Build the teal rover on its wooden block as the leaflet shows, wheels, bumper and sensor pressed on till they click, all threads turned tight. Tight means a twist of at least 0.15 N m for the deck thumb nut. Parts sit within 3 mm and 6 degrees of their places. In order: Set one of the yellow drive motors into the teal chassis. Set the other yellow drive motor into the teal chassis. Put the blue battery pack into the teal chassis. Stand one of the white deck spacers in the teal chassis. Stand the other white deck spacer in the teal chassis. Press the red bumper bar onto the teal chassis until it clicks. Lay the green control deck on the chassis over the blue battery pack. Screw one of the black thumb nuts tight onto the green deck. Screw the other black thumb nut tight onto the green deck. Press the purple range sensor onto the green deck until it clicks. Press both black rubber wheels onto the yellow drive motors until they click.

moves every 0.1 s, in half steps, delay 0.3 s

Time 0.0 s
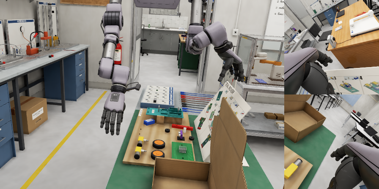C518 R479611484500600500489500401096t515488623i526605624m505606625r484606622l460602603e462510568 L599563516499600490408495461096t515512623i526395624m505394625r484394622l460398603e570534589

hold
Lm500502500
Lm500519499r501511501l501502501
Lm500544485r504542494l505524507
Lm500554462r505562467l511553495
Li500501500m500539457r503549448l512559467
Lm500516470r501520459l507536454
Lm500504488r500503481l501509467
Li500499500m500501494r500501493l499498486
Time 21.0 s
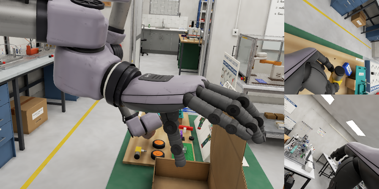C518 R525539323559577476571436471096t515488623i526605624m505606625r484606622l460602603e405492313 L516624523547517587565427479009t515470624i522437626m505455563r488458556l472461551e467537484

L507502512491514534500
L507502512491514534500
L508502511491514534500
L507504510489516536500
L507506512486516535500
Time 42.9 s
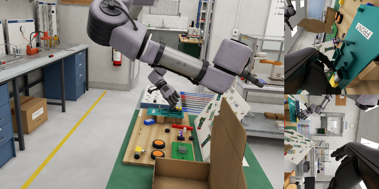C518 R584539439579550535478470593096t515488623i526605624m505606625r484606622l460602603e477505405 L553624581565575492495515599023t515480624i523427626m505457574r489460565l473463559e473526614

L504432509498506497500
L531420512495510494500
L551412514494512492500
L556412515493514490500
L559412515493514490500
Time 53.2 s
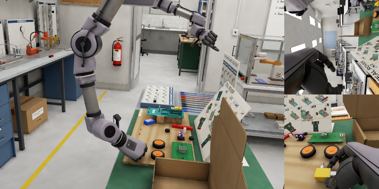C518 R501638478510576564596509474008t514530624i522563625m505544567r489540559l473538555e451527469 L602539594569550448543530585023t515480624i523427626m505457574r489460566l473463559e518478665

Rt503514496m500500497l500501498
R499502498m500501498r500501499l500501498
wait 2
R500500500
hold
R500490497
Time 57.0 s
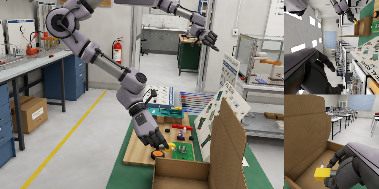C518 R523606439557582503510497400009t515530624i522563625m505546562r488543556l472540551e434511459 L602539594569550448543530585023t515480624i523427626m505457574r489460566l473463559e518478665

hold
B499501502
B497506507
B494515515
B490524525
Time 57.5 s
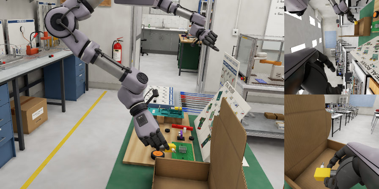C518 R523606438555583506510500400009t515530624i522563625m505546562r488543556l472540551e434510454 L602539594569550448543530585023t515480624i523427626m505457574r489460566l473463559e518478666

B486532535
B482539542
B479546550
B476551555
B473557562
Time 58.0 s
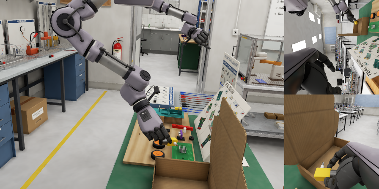C518 R527606455554583511520500402009t515530624i522563625m505546562r488543556l472540551e437510462 L590539618574550455534530589023t515480624i523427626m505457574r489460566l473463559e499478681

B471561566
B470562568
B468565571
B468565571
B469564570
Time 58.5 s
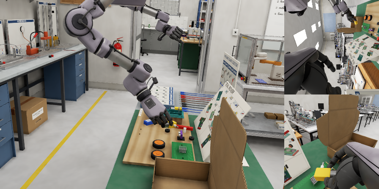C518 R531606495551583523541500409009t515530624i522563625m505546562r488543556l472540551e441510482 L556539668582550473513530594023t515480624i523427626m505457574r489460566l473463559e453478709

B470562568
B471560566
B473557563
B475552556
B478546550
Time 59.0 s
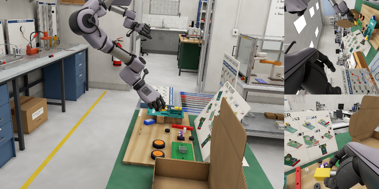C518 R523606539543583535563500422009t515530624i522563625m505546562r488543556l472540551e440510504 L504539713586550494489530595023t515480624i523427626m505457574r489460566l473463559e394478727

B482540543
B486533536
R500498500502500499500 B489525527
B492517518
R500500497 B496509509
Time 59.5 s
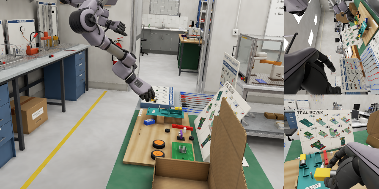C518 R511606568536583542575500434009t515530624i522563625m505546562r488543556l472540551e436510519 L462539736586550509473530591023t515480624i523427626m505457574r489460566l473463559e352478730

hold
hold
hold
hold
R509502498500508500500
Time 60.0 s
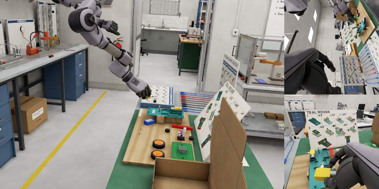C518 R509606573535583544577500437009t515530624i522563625m505546562r488543556l472540551e435510522 L454539739586550512470530590023t515480624i523427626m505457574r489460566l473463559e344478730

R520504497499518498500
R530508497498528497500
R536510495496532498500
R542510496496536498500
R544508495496538498500
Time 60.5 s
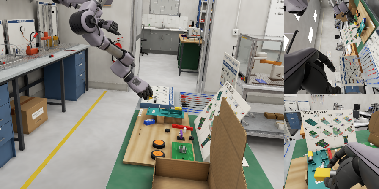C518 R512607573541583539570499429009t515530624i522563625m505546562r488543556l472540551e436514525 L454539739586550512469530590023t515480624i523427626m505457574r489460566l473463559e344478730

R542510496496538498500
R544510495496538498500
R545510496496538498500
R544510495496538498500
R545510496495538496500
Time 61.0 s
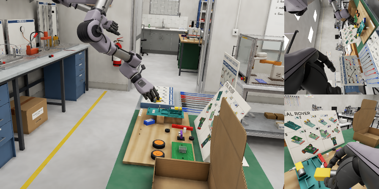C518 R523609571551583523546496411009t515530624i522563625m505546562r488543556l472540551e441522532 L454539739586550512469530590023t515480624i523427626m505457574r489460566l473463559e344478730

R545510496495538496500
R545510496496538498500
R546510495496538498500
R545510493496538498500
R545510496496538498500
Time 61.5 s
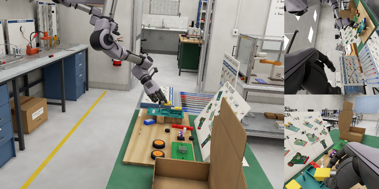C518 R536612569558582498509492401009t515530624i522563625m505546562r488543556l472540551e456533546 L454539739586550512469530590023t515480624i523427626m505457574r489460566l473463559e344478730

R546508495496538498500
R542510496496536498500
R532518496499526498500
R518526501500516500500
R506520498
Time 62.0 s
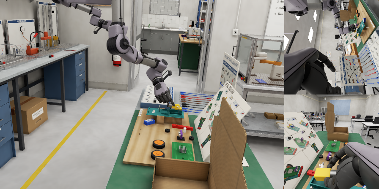C518 R547615566556580476475488404009t515530624i522563625m505546562r488543556l472540551e475538558 L454539739586550512469530590023t515480624i523427626m505457574r489460566l473463559e344478730

hold
hold
hold
R498504501499498498500
R494510499498498497500
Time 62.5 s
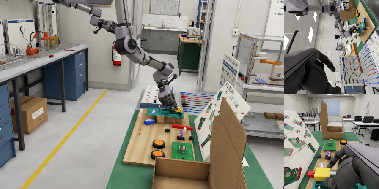C518 R550619566554580472469488406009t515530624i522563625m505546562r488543556l472540551e480538562 L454539739586550512469530590023t515480624i523427626m505457574r489460566l473463559e344478730

R496514501
R498514501
R502508503
R500504503502500499500
R500502500513500498500
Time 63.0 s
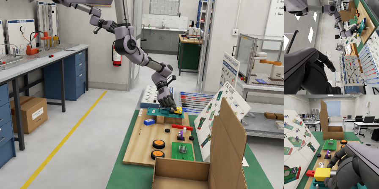C518 R549621566555579472469488406009t515530624i522563625m505546562r488543556l472540551e480539564 L454539739586550512469530590023t515480624i523427626m505457574r489460566l473463559e344478730

R500502493523500498500
R499500488528498497500
R501500492528498497500
R504500495
R508500497506500498500
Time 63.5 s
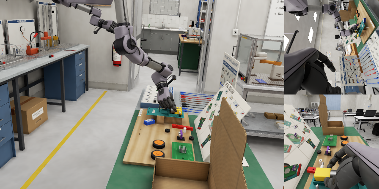C518 R549622566557580482469501405009t515530624i522563625m505546562r488543556l472540551e478537558 L454539739586550512470530590023t515480624i523427626m505457574r489460566l473463559e344478730

R502504499501500494500
R499506498500500490500
R497506500498500487500
R496504501499500488500
R496504501500500493500
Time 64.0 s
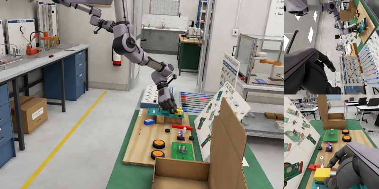C518 R550622565560579489470509405009t515530624i522563625m505546562r488543556l472540551e478536554 L454539739586550512470530590023t515480624i523427626m505457574r489460566l473463559e344478730

hold
R500504500
R500508500
R500512500
R500510500
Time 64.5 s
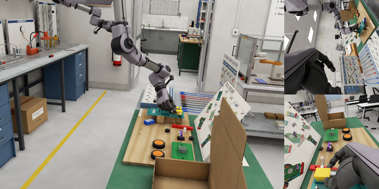C518 R549623565565575488471510405009t515530624i522563625m505546562r488543556l472540551e476537555 L454539739586550512469530590023t515480624i523427626m505457574r489460566l473463559e344478730

R500506500
hold
hold
Rt501507499i499493498
Rt499500500i500499500
Rt500499500i500501500
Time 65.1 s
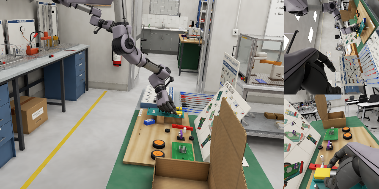C518 R550625565565575488471510405009t515530624i522563625m505546562r488543556l472540551e477537557 L454539739586550512469530590023t515480624i523427626m505457574r489460566l473463559e344478730

hold
Rt500500499i500501500
Rt500499500i500501500
Rt500495500i500505500m500500501
Rt500492500i501509500m500499505r500498504l500499504
